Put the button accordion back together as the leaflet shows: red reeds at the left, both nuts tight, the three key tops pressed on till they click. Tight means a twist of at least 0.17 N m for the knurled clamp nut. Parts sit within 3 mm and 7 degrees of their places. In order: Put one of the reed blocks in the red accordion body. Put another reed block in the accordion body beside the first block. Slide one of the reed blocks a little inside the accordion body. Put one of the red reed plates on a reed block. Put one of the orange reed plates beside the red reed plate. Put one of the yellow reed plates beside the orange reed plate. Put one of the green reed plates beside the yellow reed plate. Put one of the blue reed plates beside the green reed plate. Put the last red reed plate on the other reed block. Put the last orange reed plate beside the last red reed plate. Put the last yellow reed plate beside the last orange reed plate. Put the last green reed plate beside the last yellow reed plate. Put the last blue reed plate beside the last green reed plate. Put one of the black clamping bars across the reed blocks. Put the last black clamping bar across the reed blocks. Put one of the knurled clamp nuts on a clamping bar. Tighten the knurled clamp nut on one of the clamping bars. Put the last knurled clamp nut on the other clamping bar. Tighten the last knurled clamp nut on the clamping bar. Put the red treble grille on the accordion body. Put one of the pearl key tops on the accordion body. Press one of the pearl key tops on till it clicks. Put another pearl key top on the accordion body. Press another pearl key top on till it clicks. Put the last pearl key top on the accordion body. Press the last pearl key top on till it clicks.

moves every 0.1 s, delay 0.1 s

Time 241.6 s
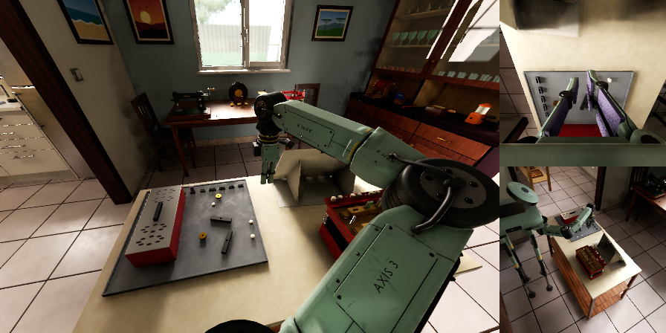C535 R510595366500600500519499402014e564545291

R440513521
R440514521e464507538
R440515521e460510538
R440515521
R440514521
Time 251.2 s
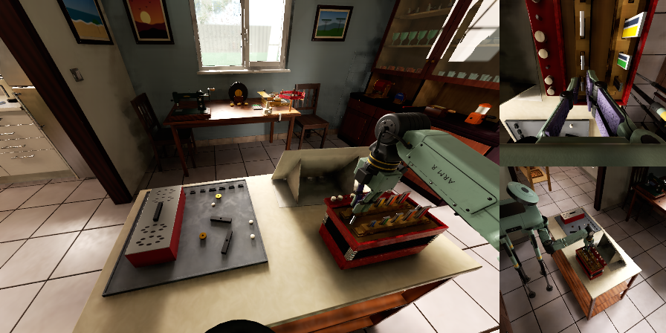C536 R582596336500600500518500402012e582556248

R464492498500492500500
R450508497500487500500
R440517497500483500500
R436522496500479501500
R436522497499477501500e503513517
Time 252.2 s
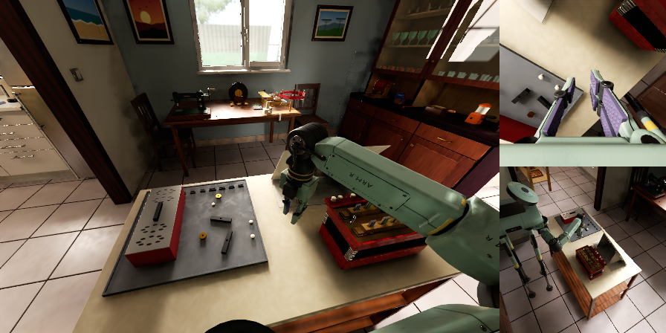C535 R527605333501600500573500432026e581558262

R436523497500475501500
R435523496500476501500e481507551
R437523496500479501500e476509553
R443524497500484501500
R452525498500488501500
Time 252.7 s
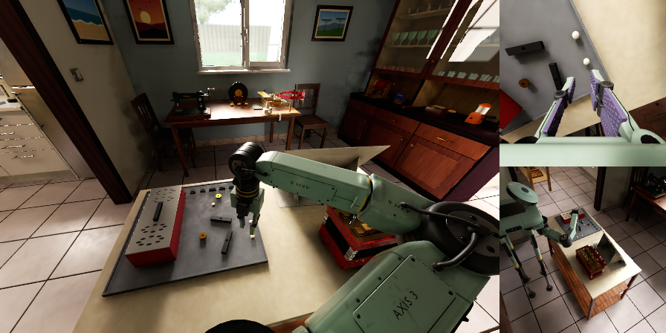C535 R494617331501600500595500470026e572561287

R468524499500493501500
R484521499500497500500
R494512500500499501500
R499504500
hold
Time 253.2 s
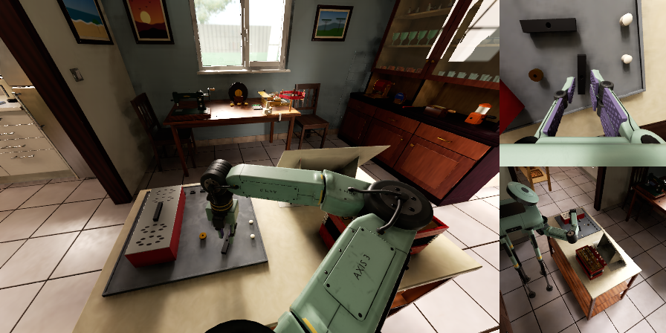C536 R479628331500600500598500482026e564564301

R500500500
hold
hold
R499510500
R499519499500501500500
R499521499
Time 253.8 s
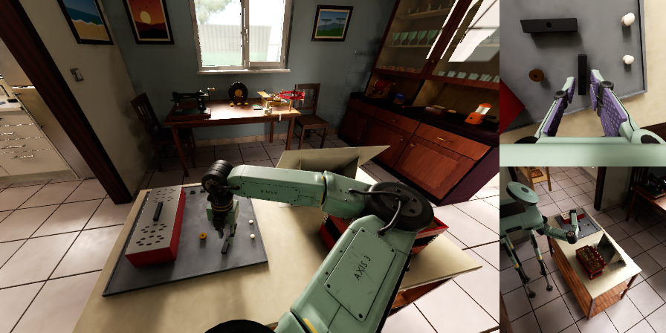C535 R479630331500600500598500482026e564565301

R500515500
R500508500
hold
hold
R500500500500500500482
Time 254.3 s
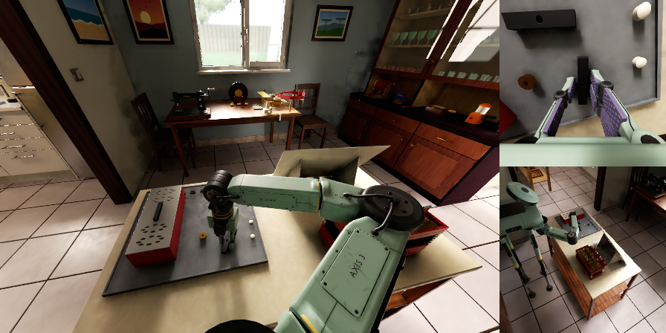C536 R478636330500600500598500481026e564568302

hold
hold
hold
hold
hold
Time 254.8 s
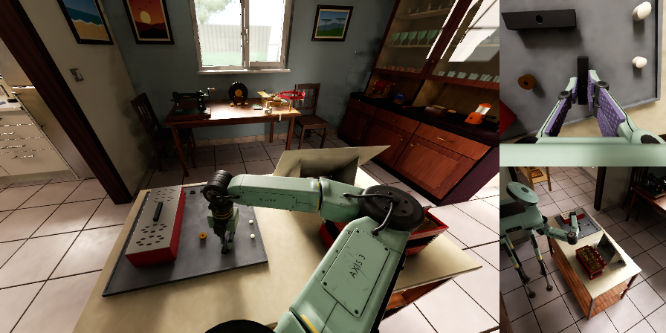C535 R478636330500600500598500481016e564568302

hold
hold
hold
hold
R501487500
R505474500
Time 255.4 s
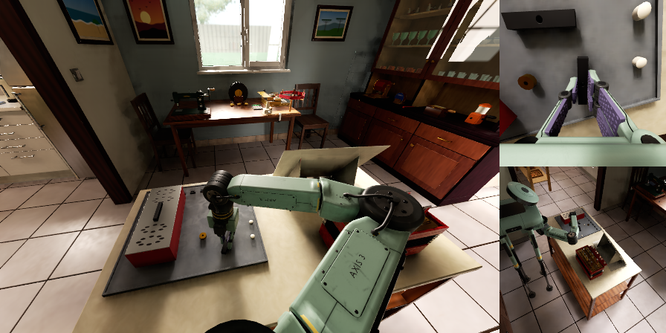C536 R478636330500600500598500481015e564568302

R520466501500499500500
R538466502e523493466
R553469503500498500500
R560474503500497499500
R563476503500496499500
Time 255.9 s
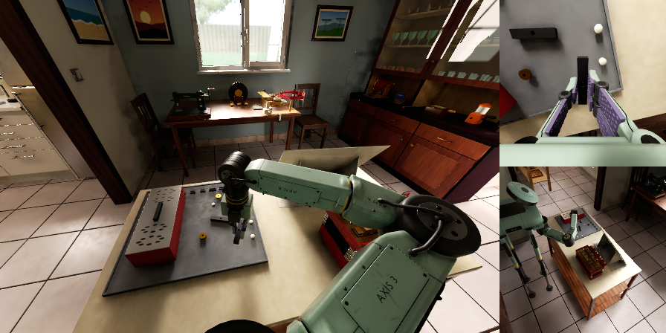C536 R493621331499600500599501483015e573564288

R564476503499495499500
R564476503499495499500e515498455
R564477503500495499500e509487455
R565476503500495499500e505485460
R563476503500495500500e501482465
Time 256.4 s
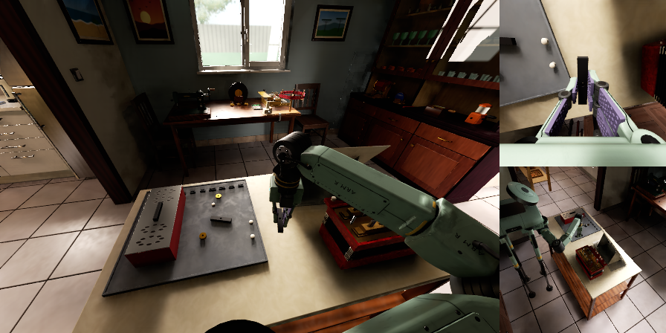C536 R526608333500600500600500491015e582562263

R563476503500495499500e499484471
R562477503500495499500e499491480
R563476503500495499500e498490485
R562477503500495499500e495482489
R564479503500494499500e496486494
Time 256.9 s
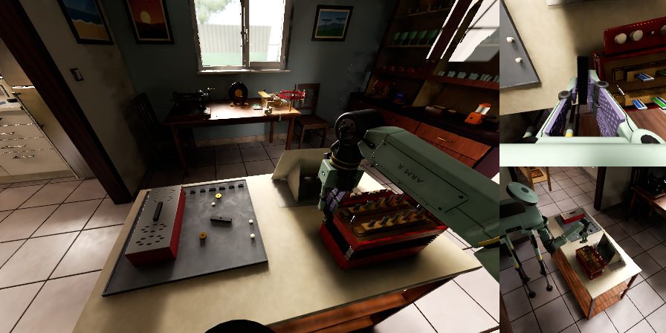C536 R559595334499600500600501501015e582555249

R565482503500494499500
R567486504500495499500
R568489504500495499500
R566492504500495499500
R565493504500496498500
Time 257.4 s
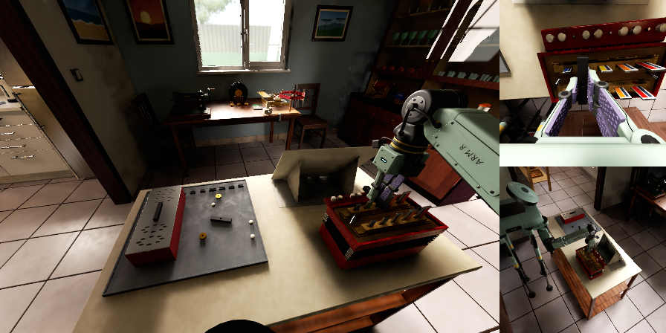C536 R594586335499600500599501511015e581552250

R566495504500497498500
R564499504500497498500
R551512504500497498500
R536524503
R520528502
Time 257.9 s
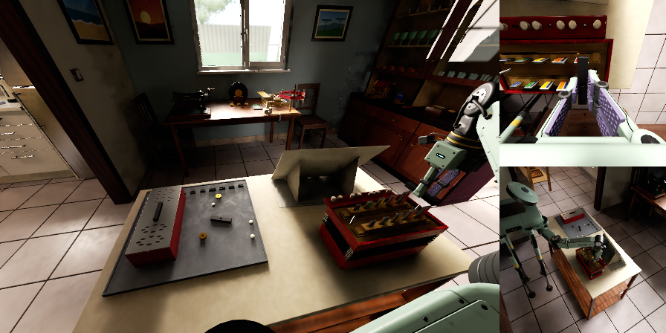C536 R626585336498600500599502517015e578553266

R509526502
R505526503
hold
R498498500501500500500
hold
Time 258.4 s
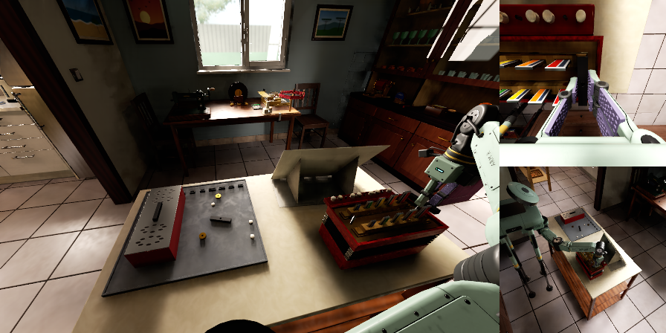C536 R631595337500600500598500517015e580558267

hold
hold
hold
R500500501
R501502502500499500500
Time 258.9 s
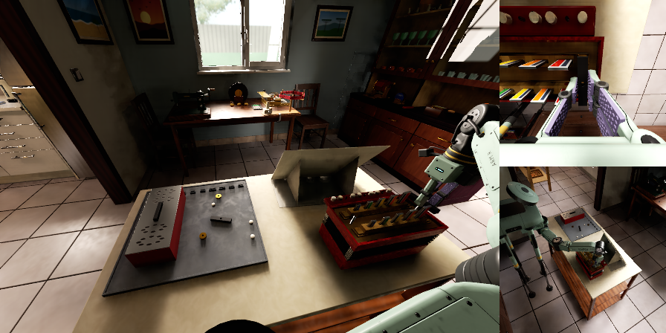C535 R631594337500600500598500517015e580558267

R501504502
R500505501
R500505500
R500505500
R500507500
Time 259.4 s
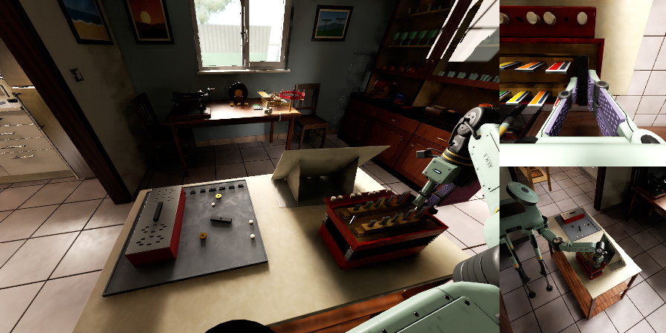C535 R631596338500600500598500518015e580559267

R500509500
R500500500
hold
R500501500
hold
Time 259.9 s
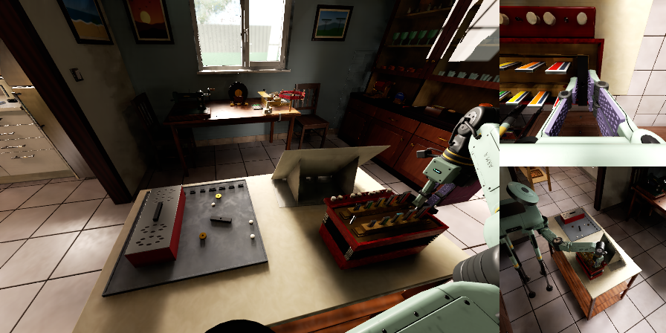C536 R631596338500600500598500518015e580558267

hold
hold
R500498500
R500495500
R500495500
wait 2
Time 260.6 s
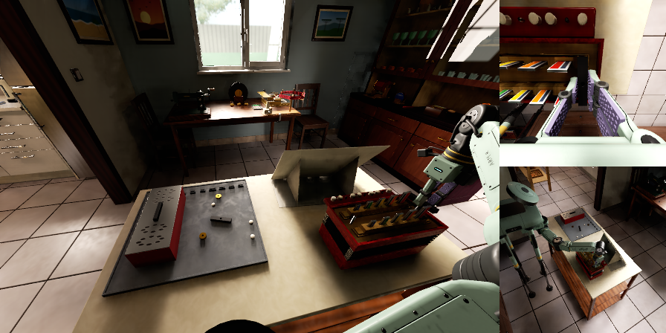C536 R631595338500600500598500518015e580558267

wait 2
R500501500
R500503499
R500505498
R500506498
R500506500
R500506500
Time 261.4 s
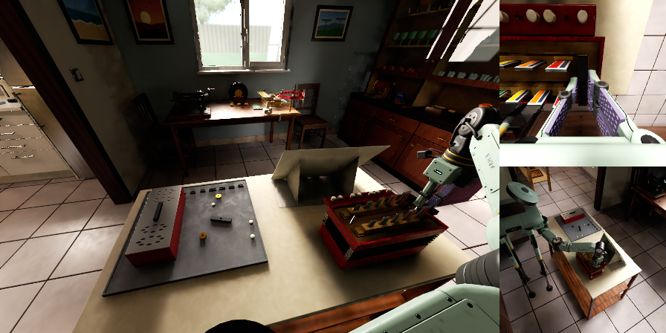C535 R631596337500600500598500518015e580559266

R500506500
R500506500
R500506500
R500509500
R500501501500500500500
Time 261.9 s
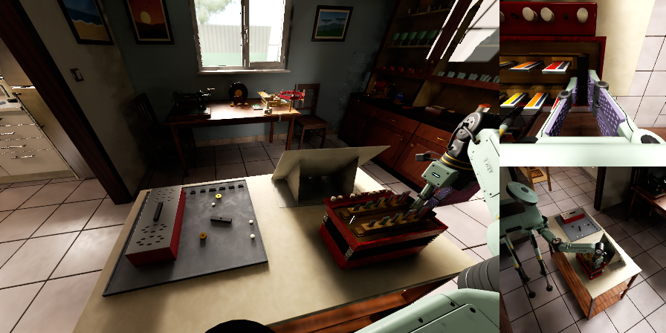C535 R631599337500600501598500518015e581560265

R500500501499500500500
R500500501
hold
R500499500500500500500
hold
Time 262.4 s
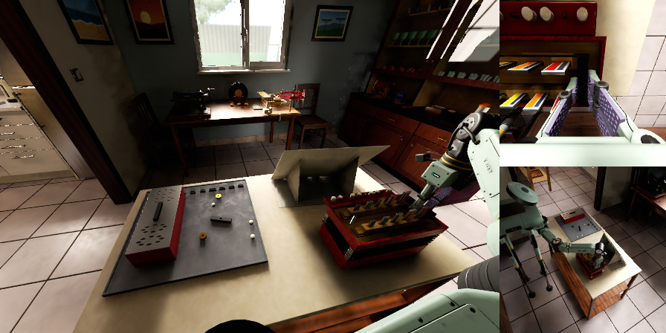C535 R631599337500600501598500518015e581560265

hold
R500494500499500500500
R500486500
R499486500
R499493500
hold
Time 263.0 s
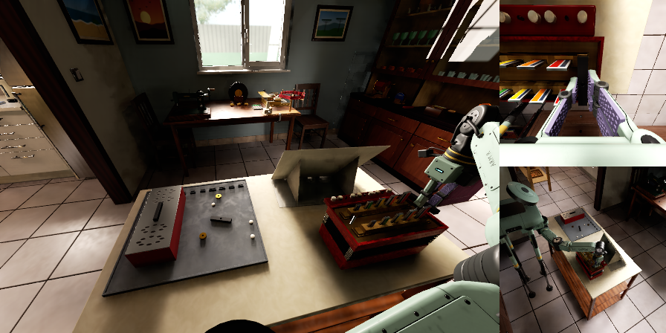C536 R631595337500600500598500518015e580558267

hold
hold
R501501500
R501503500
R501505501
R501505500
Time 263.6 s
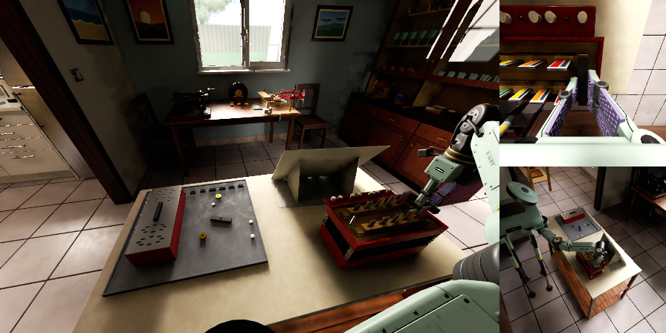C536 R631595337500600500598500518015e580558267

R501505500
R500505500
R500506500
R500506500
R500506500
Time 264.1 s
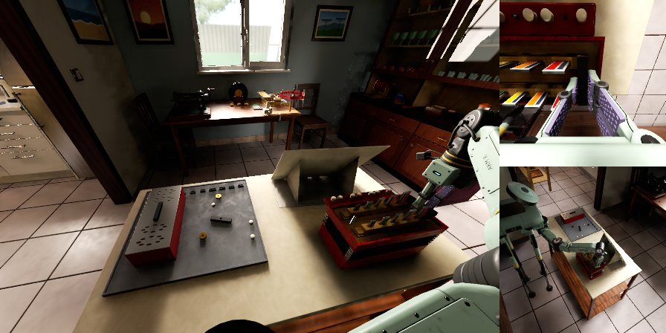C536 R632598337500600500598500518015e580559266

R500505500
R500505500
R500505501
R500506501
R500506501
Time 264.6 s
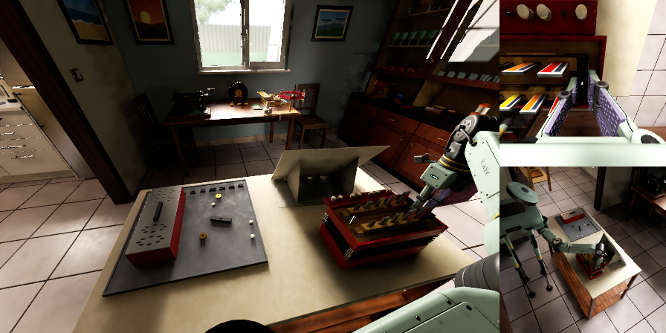C535 R632601337500600500598500518015e581561266

R500505501
hold
hold
R500500500
hold
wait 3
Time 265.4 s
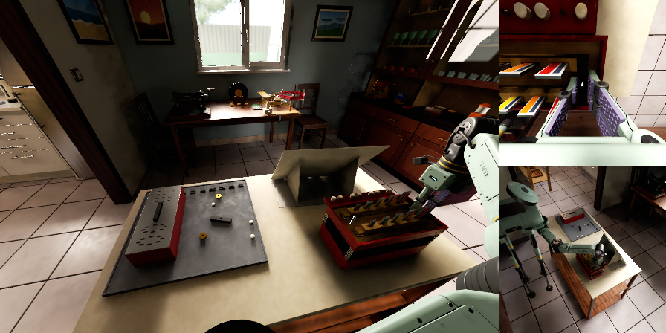C535 R632602337500600500598500518015e581561265

R500501501500500500514
R500502501500500500509
hold
hold
hold
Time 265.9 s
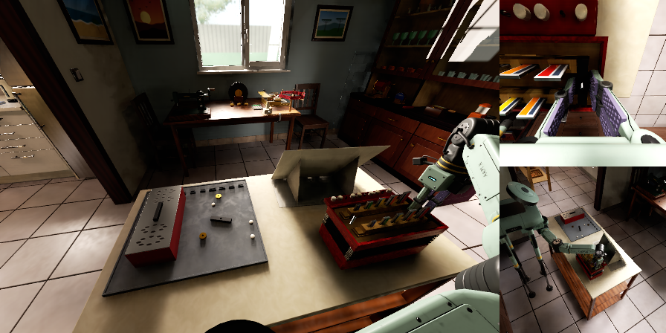C535 R632602337500600500598500518024e581562265

hold
R499482500
R496464500500500500540
R484456502500500500540
R471463503500501500540
R456476505500502500540
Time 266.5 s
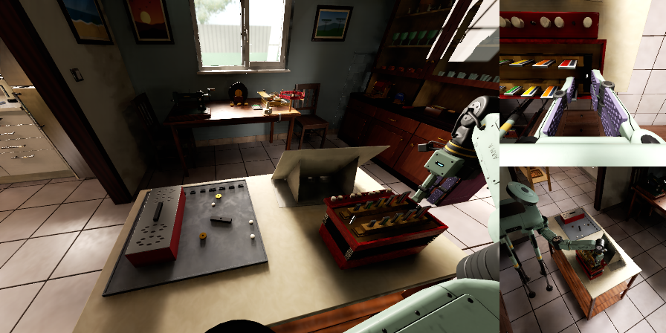C535 R627588338500600500598500518032e579556267

R444490505500502500540
R437500506500503500540
R436505506500504501540
R434508507500504502535
R436510506500504502500
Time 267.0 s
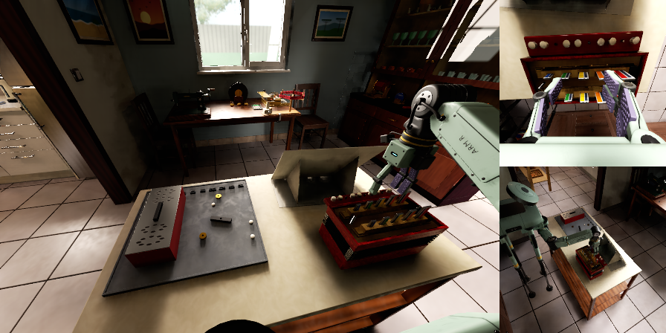C535 R597585341501600500599499513075e580552257

R436511506500504501500
R435512507500504501500
R435515507500504501500
R436518507500504502500
R437520506500504502500
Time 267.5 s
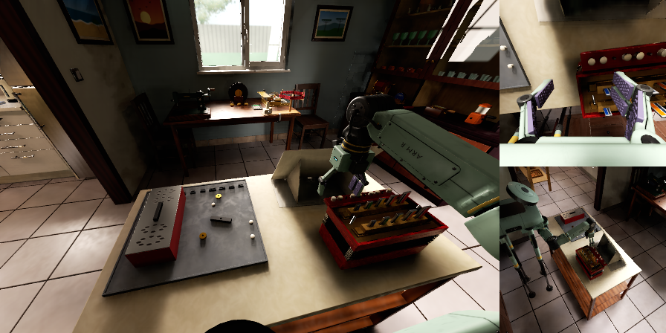C535 R564592344501600500600499505096e580551257

R437521506500504501500
R437522506500504501500
R438523507500504501500
R440522507500504501500
R440521506500504501500
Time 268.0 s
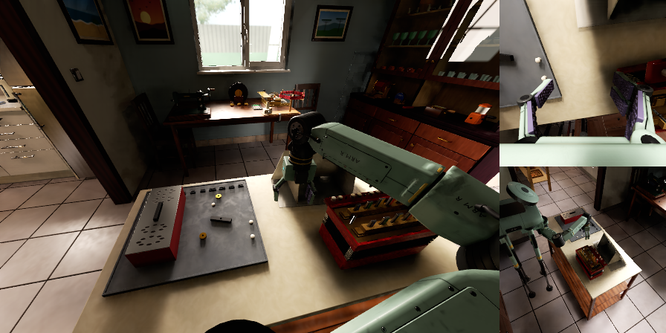C536 R531603348501600500600499498096e577550268

R438521506500504501500
R438522506500504501500e485516544
R438522506500504501500e482521548
R439522506500503501500e476513545
R439521506501503500500e470504543
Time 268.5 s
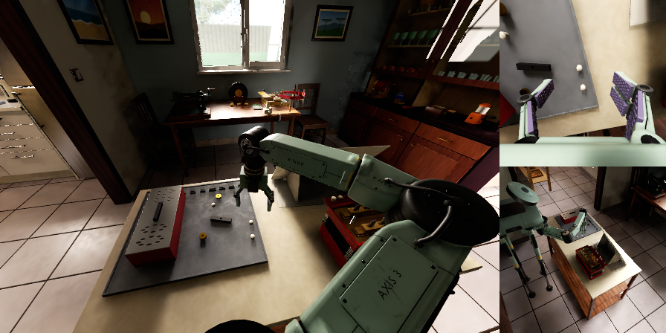C536 R499615351500600499600500490096e568554290

R440521506
R448523505501502501500
R459524505
R475522503500501501500
R487518502
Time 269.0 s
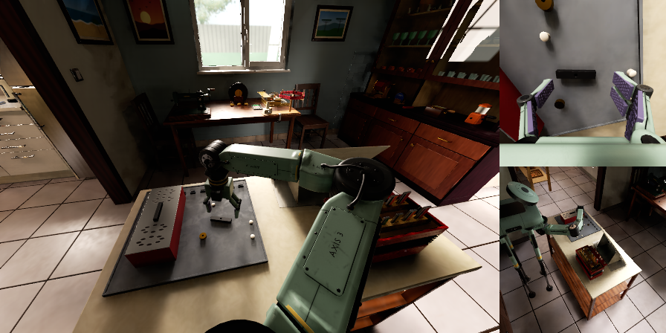C536 R472627354501600500599499487096e552557310

R496511500
hold
R501500500
hold
hold
R500509500
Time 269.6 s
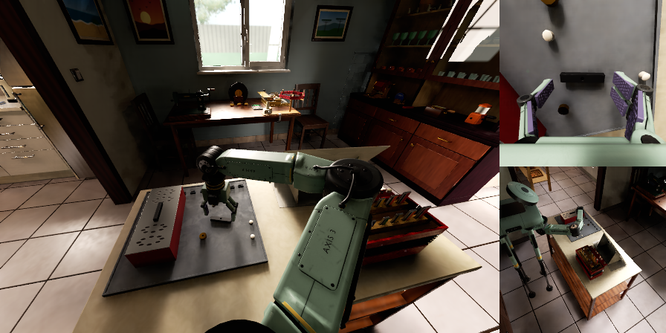C535 R470631354500600500599500486096e550559313

R500517499500501500500
R500518499
R500514500
R500508500
hold
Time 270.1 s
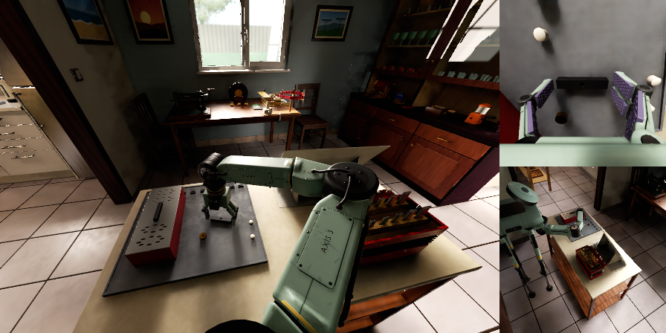C536 R470637354500600500599500486096e550562314

hold
R500499500500500500479
hold
R500500500
hold
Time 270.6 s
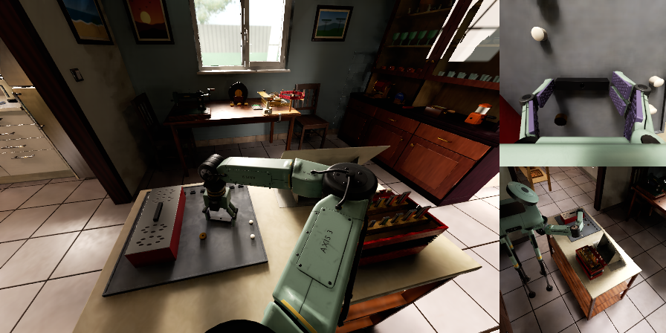C535 R470638354500600500599500486090e550563314

hold
hold
hold
hold
hold
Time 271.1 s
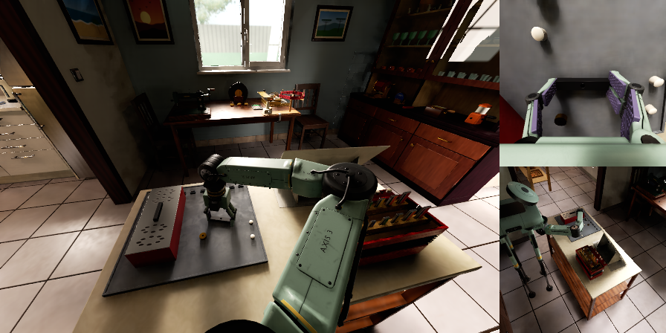C535 R470638354500600500599500486083e550563314

hold
R501487500
R505474499500501500500
R520467495500504500500
R538466491500509500500
R553469487500514500500
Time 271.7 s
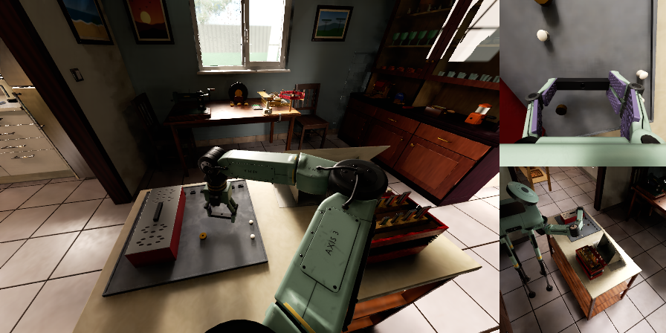C536 R473629353500600500599500483083e553558310

R559475485500517500500e538490451
R564478484499521500500
R565478483499524500500e532496445
R563478484499525500500e528506449
R563478484499526499500e523506450
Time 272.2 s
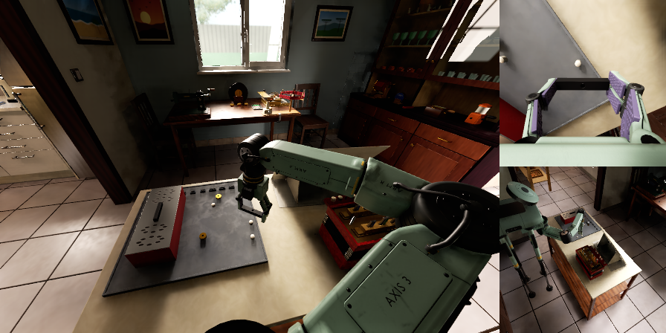C535 R504615345499600501587501451083e571552284

R565478484499527499500
R565477484499527499500
R565477484499527500500
R564478484500525500500
R565477484500524499500
